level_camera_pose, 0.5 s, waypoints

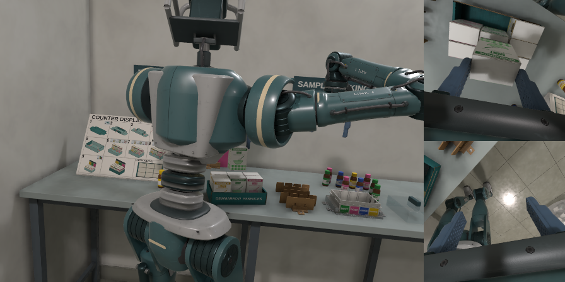R 378 139 908, -1 100 0, 82 0 -57, 90. L 126 259 1138, 0 100 -2, -99 0 -15, 66. Base. Camera 482, 2 21 98, 100 -7 0
R594535477499600500582500443090 L531565534500600498401500485066 B500500500

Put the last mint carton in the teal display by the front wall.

L535568522499600498401499485065
